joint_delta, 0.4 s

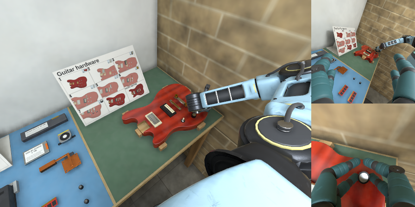R joints 70 88 -111 114 -156 76 38, 361 -553 85, 21 -69 -69, -96 -28 0, 4, tips 18 -12 128, 19 8 127, -19 18 131, -19 -16 131. L joints -26 46 50 106 -43 92 -135, 352 362 359, 36 -92 -14, -85 -38 37, 112, tips 19 66 131, 19 -66 131, -19 -66 131, -19 66 131. Torso joints 825. Base. Head -38 49. Camera 114 -48 661, 52 -40 -75, -61 -79 0

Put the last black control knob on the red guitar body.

R492488496486496493512499t500500500i500500501m500489496r500512496 L500500500500500499500500 B500500500
